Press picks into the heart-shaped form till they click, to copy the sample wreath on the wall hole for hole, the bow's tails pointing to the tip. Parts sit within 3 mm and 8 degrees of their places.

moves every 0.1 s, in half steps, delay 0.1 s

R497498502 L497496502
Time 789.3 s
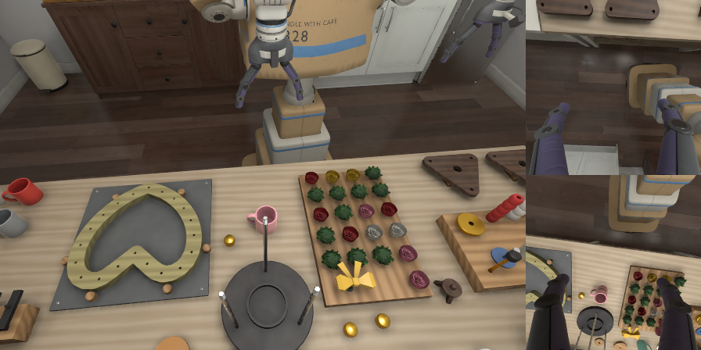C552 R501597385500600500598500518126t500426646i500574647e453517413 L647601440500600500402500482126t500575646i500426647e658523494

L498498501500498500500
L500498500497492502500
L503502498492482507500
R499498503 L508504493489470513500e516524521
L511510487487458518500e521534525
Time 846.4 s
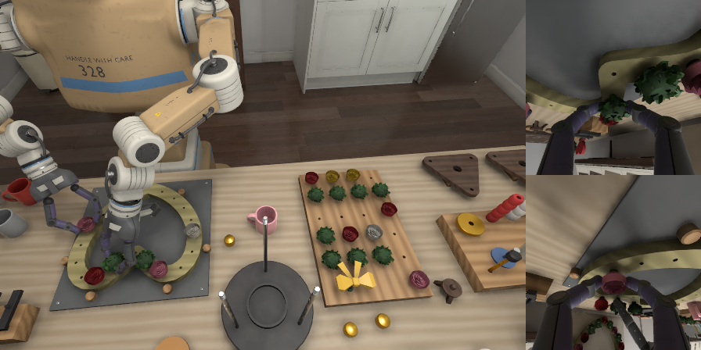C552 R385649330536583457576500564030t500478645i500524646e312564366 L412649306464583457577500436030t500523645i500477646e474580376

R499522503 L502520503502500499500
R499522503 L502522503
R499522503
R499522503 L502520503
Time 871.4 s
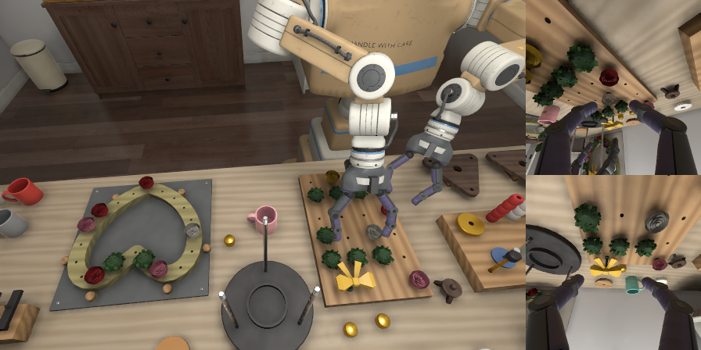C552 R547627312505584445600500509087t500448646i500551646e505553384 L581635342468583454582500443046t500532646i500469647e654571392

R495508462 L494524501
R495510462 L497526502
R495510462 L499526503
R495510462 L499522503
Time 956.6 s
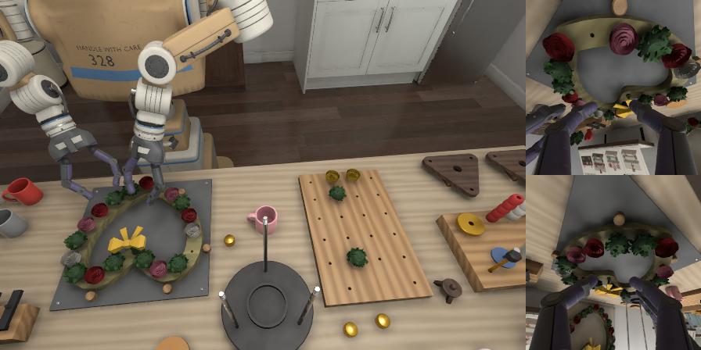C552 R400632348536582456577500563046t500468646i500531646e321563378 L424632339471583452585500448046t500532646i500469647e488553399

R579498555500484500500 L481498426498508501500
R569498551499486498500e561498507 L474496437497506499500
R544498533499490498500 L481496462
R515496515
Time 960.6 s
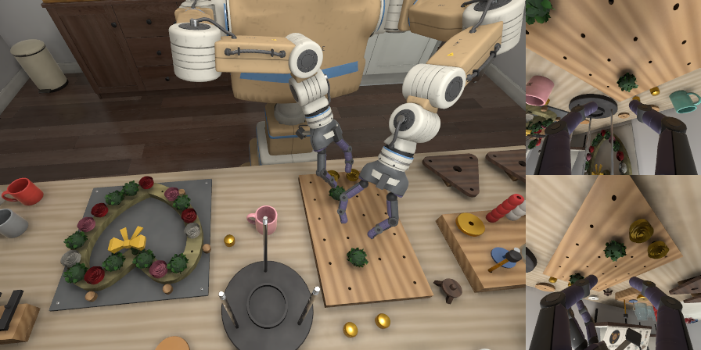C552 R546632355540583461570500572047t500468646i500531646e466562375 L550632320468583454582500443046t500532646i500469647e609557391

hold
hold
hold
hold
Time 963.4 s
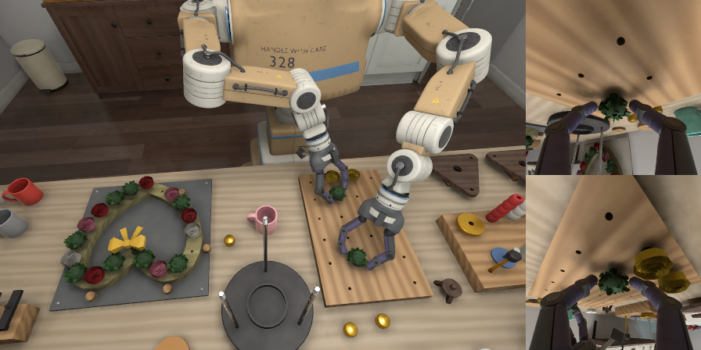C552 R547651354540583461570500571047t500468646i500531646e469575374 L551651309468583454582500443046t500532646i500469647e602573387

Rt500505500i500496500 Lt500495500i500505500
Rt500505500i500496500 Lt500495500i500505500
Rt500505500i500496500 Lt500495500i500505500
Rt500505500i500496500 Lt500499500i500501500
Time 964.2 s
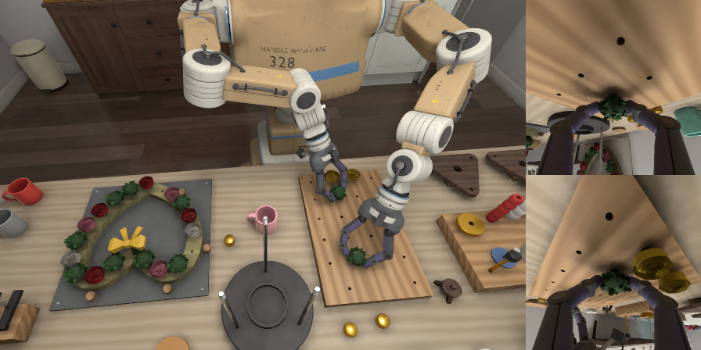C552 R547651354540583461570500571032t500477646i500526646e468575374 L551651309468583454582500443031t500523645i500476646e602573387

R499482503t500530485i500456476 L499488503t500470486i500544476
R499458503t500529486 L499474503
R495432503500502500500 L500460504
R488414507500506500500 L498450505
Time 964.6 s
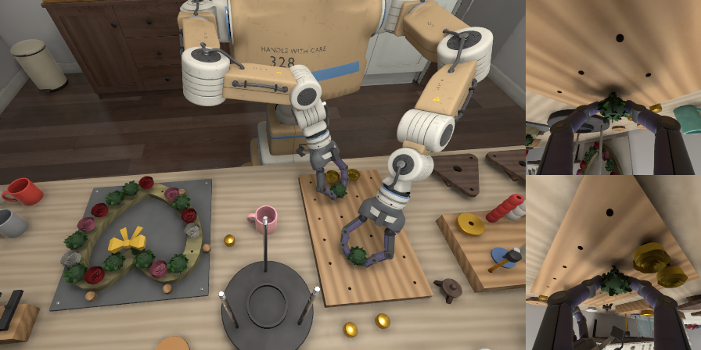C552 R547647354540583461570500571029t500479645i500525646e468572374 L551649309468583454582500443030t500523645i500476646e602572387

R462420510500510500500 L497442506502496499500
R427448518500512500500e448458501 L493436508502494499500
R403476522501512502500e433460503 L483444519500492500500
R394492523501512502500e426462507 L471458534500492500500
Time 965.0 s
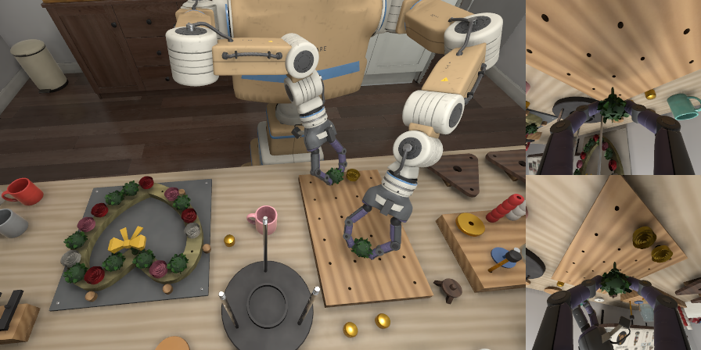C552 R539633356538583458574500567030t500479645i500525646e462562374 L551638310469583453584500445030t500523645i500476646e602565388

R394496523501512502500e425472510 L464472546500492500500
R398498523501512502500 L465486547500492500500
R426500519501508502500 L472494536500494500500
R465500511
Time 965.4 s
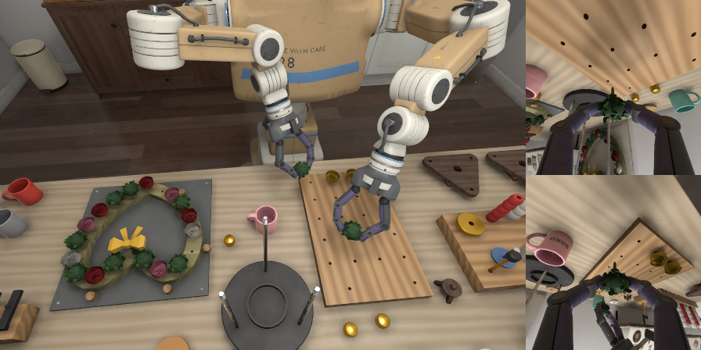C552 R518632360534583455580500561030t500479645i500525646e447556376 L544632318472583451587500450030t500523645i500476646e603560389

R490500503501502502500
L502498503
hold
hold
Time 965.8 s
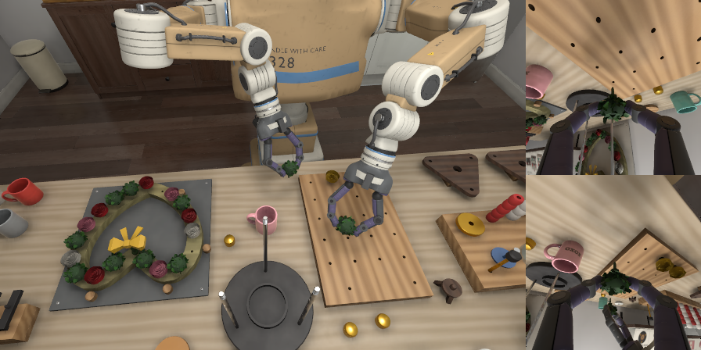C552 R513632361533583455581500559030t500479645i500525646e444556377 L543632319473583451587500451030t500523645i500476646e602559389

L501496502
hold
R502498503
hold
hold
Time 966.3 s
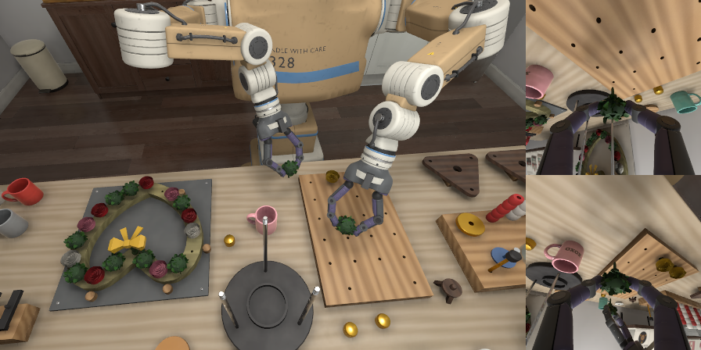C552 R513632361533583455581500559030t500479645i500525646e444556377 L543632319473583451587500451030t500523645i500476646e602559389

hold
B500498500
B499491500
B498480500
B497468500
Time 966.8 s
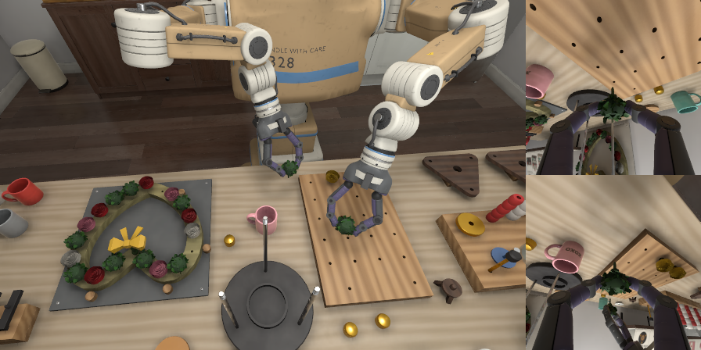C552 R512632361532583455581500559030t500479645i500525646e443556377 L542632319472583451587500451030t500523645i500476646e601559389

B497457500
R495498503 B496450500
B495442499
B495435499
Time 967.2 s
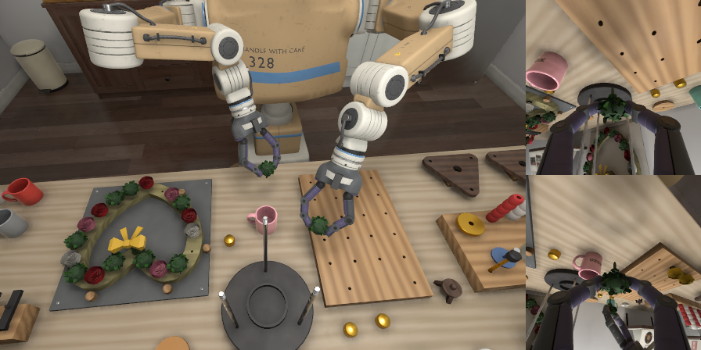C552 R496632360533583455581500559030t500479645i500525646e426556376 L525632319473583451587500451030t500523645i500476646e584559389

B495432499
B494429499
B494428499
B494431500
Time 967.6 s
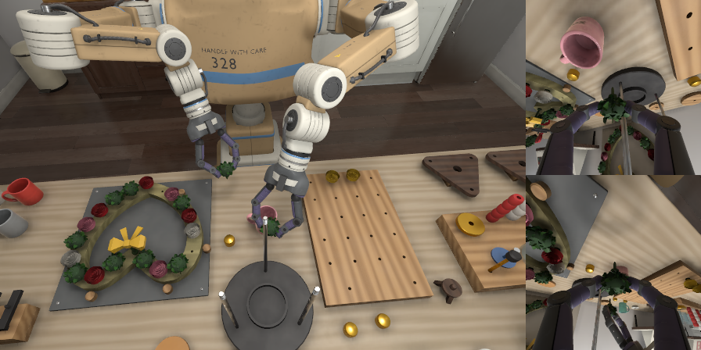C552 R464632360533583455581500559030t500479645i500525646e391556376 L493632319472583451587500451030t500523645i500476646e549559388

B494436500
B495441499
B496450499
B496458500
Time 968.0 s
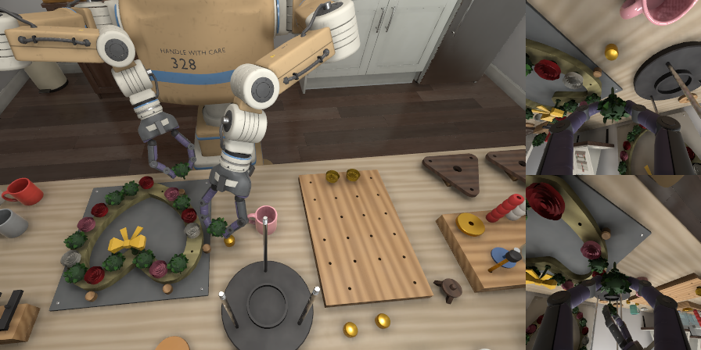C552 R438632360533583455581500559030t500479645i500525646e367556376 L467632318473583451587500451030t500523645i500476646e525559387

B497467500
B498479500
B499490500
hold
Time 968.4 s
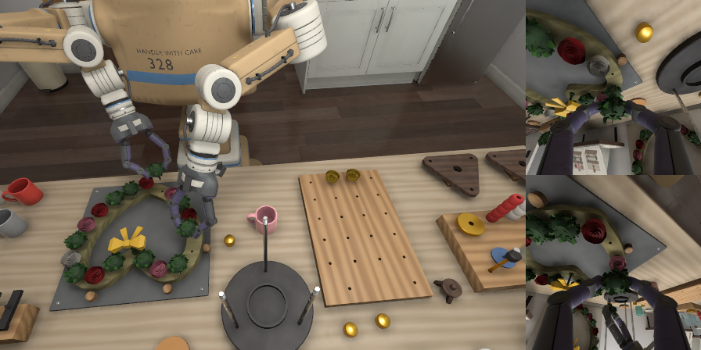C552 R426632360533583455581500559030t500479645i500525646e358556376 L455632318473583451587500451030t500523645i500476646e516559388

hold
hold
hold
hold
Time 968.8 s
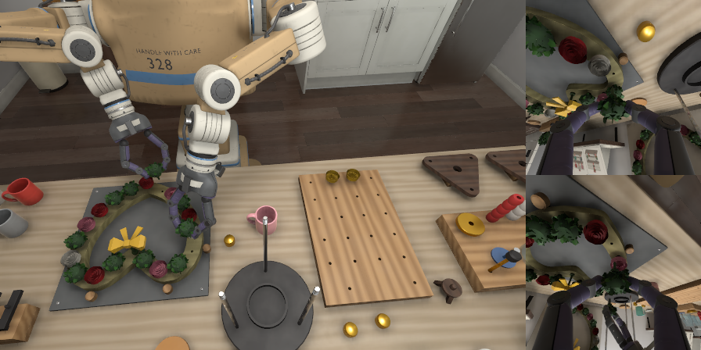C552 R426632360533583455581500559030t500479645i500525646e357556376 L455632318472583451587500451030t500523645i500476646e515559388

hold
hold
R497520499 L496518489
R494542497 L490538478
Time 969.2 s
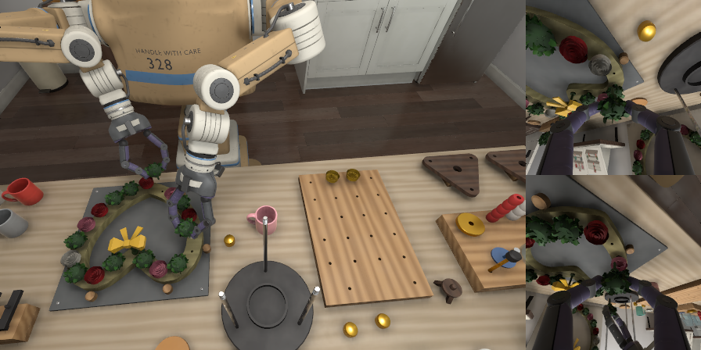C552 R426632360533583455581500559030t500479645i500525646e357557376 L455632318472583451587500451030t500523645i500476646e514560387

R494548497500502500500 L491548484
R498536501 L497542495
R502518503 L502524503
hold
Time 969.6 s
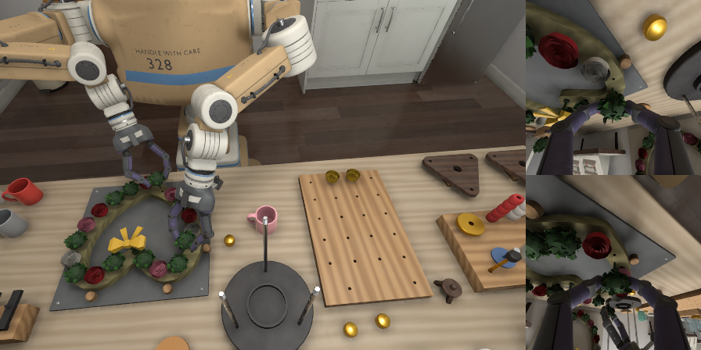C552 R425641359532583455581500558030t500479645i500525646e357563374 L453641315473583451587500451030t500523645i500476646e511566386

hold
hold
L501498502
hold
hold
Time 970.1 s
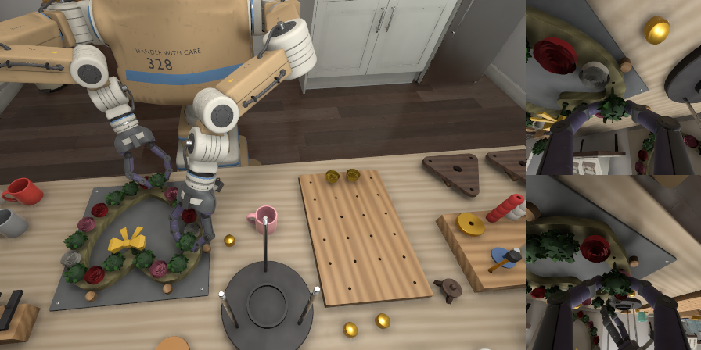C552 R425642359532583455581500558030t500479645i500525646e357564374 L454642315472583451587500451030t500523645i500476646e511567386

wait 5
R499504503 L504504503
R497512502 L504510503
R498518501 L503516501
R499518503 L501518502
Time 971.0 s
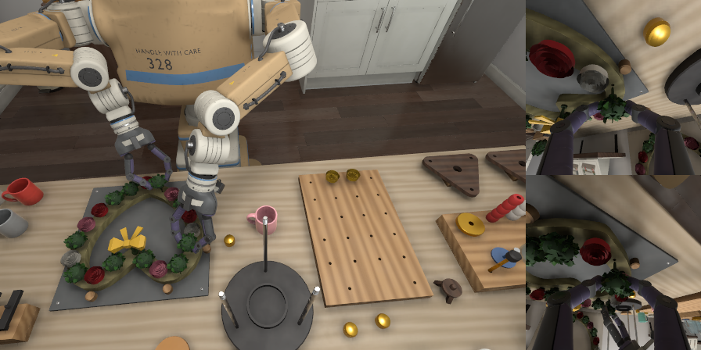C552 R425644359532583455581500558030t500479645i500525646e356565374 L454644315472583451587500451030t500523645i500476646e511567386

R499510503 L502512503
hold
hold
R502498503
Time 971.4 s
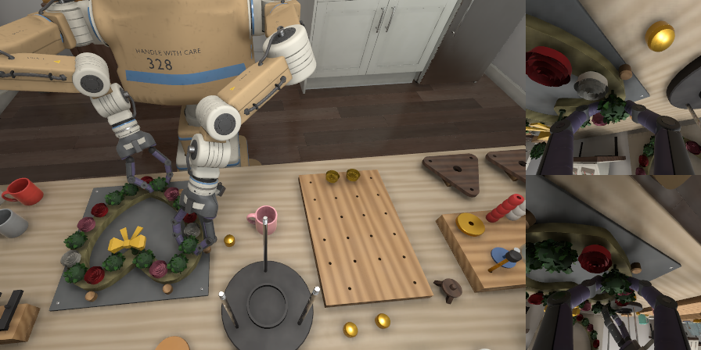C552 R424646359532583455581500558030t500479645i500525646e356568373 L454646315472583451587500451030t500523645i500476646e511569385

hold
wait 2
L503496501
hold
hold
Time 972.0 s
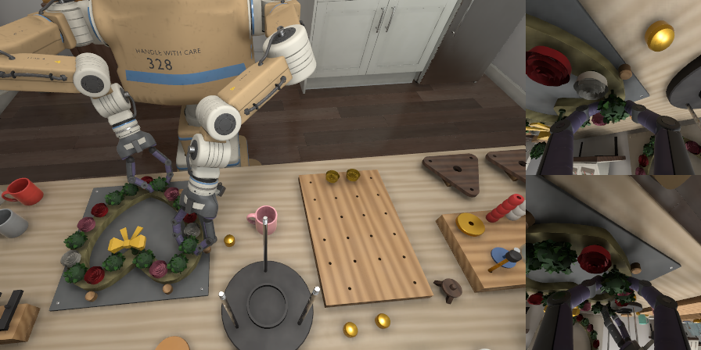C552 R425646359532583455581500558030t500479645i500525646e356568373 L454646315472583451587500451030t500522645i500476646e511569385

hold
R499504503 L502504503
R499512503 L503512505
R499518503 L503518505
R500518504 L502520503
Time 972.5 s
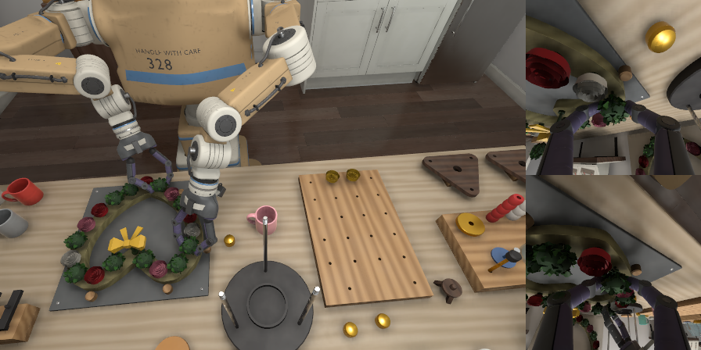C552 R424648359532583455581500558030t500479645i500525646e356570373 L454648315472583451587500451030t500522645i500476646e511571385

R500516504 L502518503
R500520504 L503520505
R500522504 L502522503
R498522505 L502522503
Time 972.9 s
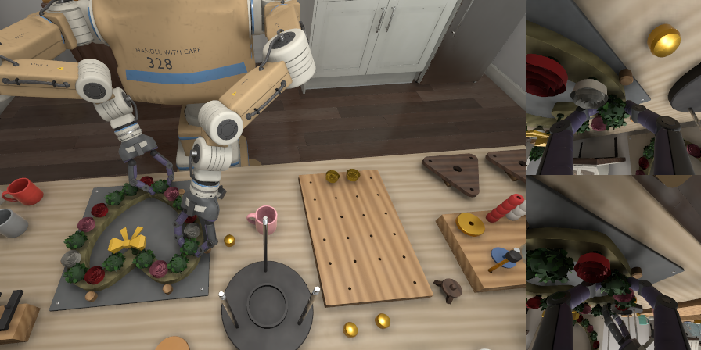C552 R425649359533582454582500558030t500478645i500525645e356571373 L454649315472582450587500451030t500522645i500476646e511572385

L503520505
hold
hold
R497510504t500516494i500476492 L503510505t500484494i500524491
R497502504t500500501i500499500 L503502505t500501500i500501500
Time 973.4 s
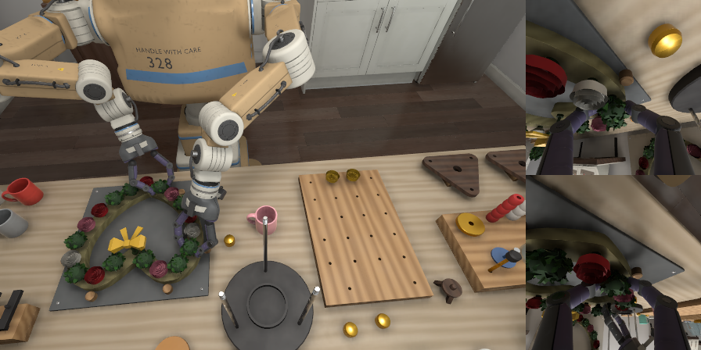C552 R425650359533582453582500558029t500478645i500524645e356572373 L454650315472582450587500451029t500522645i500476645e511572385

R498502505t500498500i500501500 L503500505t500502500i500498500
R498500505t500496500i500503500 L501496506t500504500i500497500
R500486504t500493500i500504500 L500472504t500507500i500496500
R500472504t500492501i500505501 L501442506t500507501i500495501
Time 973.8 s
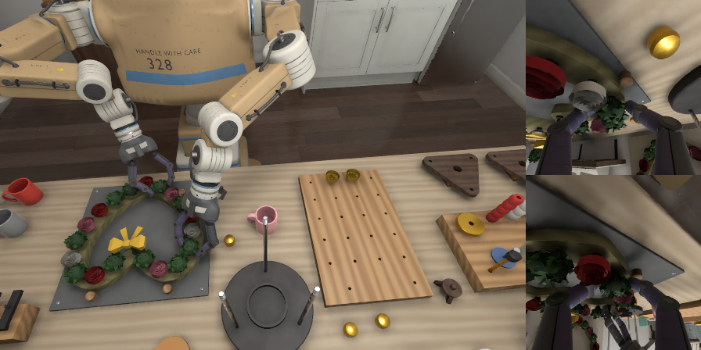C552 R424650359532583455581500558035t500476645i500528646e356571373 L454650315472583451587500451036t500525645i500472646e511572385

R502460503i500504501 L504416511i500497501
R502454503i500501501 L509406520e517436514
R499446503 L524414544
R499442503 L541434569
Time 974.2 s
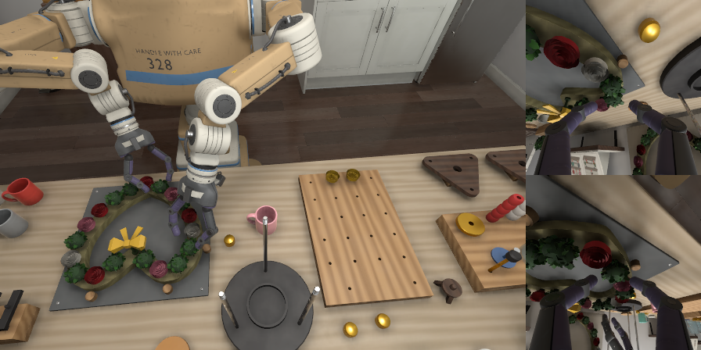C552 R424642359532583455581500558047t500468646i500532647e356563374 L456633317472582451587500451046t500531646i500468647e517559388

R497438502e488444516 L550452586
R492438502e486432524 L553466592
R485438502e476438527 L555472595
R482442501 L555474595
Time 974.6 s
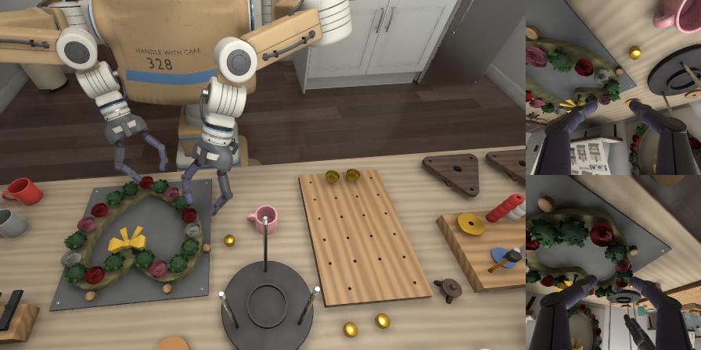C552 R423631359532583454581500558047t500468646i500531647e354554377 L464625332472582450587500451046t500531646i500468647e529552393

R479448500 L553476592
R482458501500500500500 L544480579
R488472500 L527488549
L509496520
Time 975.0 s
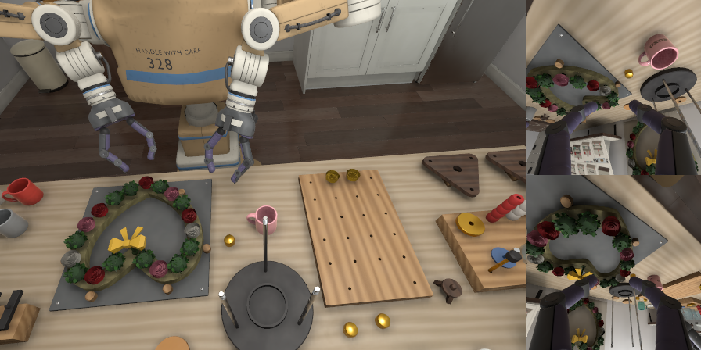C552 R419620359533583454581500558047t500468646i500531647e347546382 L476619351472582450587500451046t500531646i500468647e545548403

L500500504
hold
hold
hold
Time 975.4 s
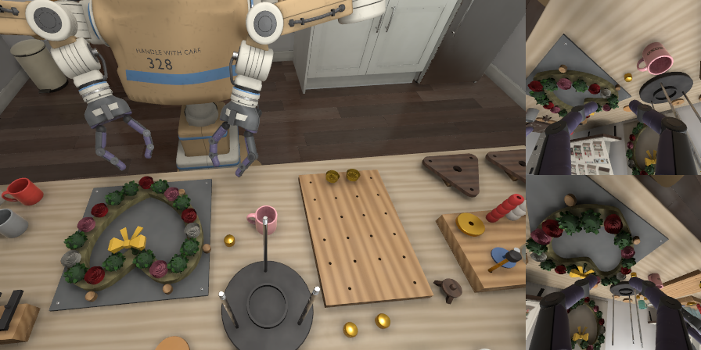C552 R419620358532583455581500558047t500468646i500531647e347546382 L476620352472583451587500451046t500531646i500468647e545548403

L497496504
R499498503
hold
hold
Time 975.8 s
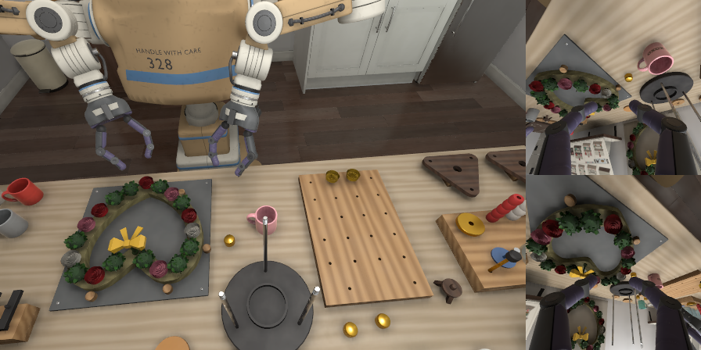C552 R419620359532583454581500558047t500468646i500531647e347546382 L476619352472583451587500451046t500531646i500468647e545548403

hold
hold
hold
hold
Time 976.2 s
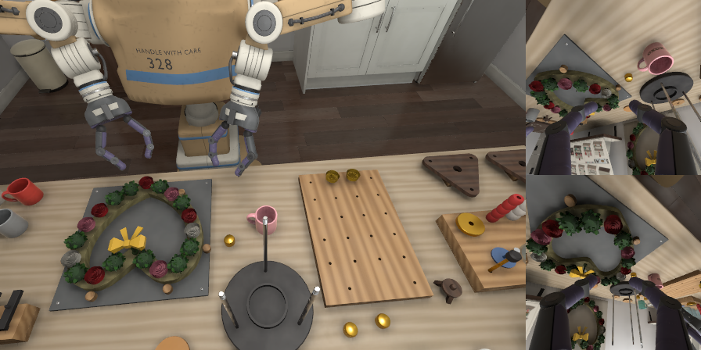C552 R419620359532583454581500558047t500468646i500531647e347546382 L476619352472583451587500451046t500531646i500468647e545548403

hold
hold
hold
hold
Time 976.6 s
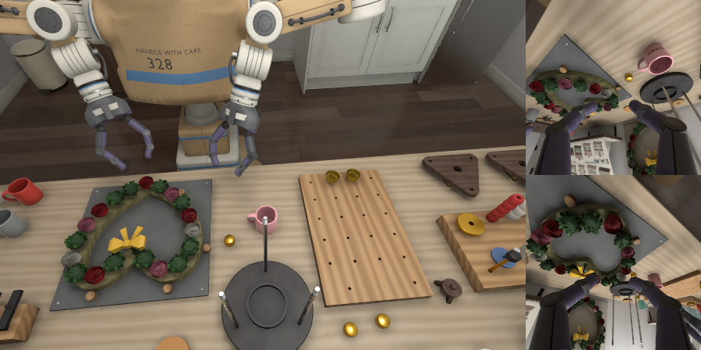C552 R419620359532583454581500558047t500468646i500531647e347546382 L476619352472583451587500451046t500531646i500468647e545548403

done
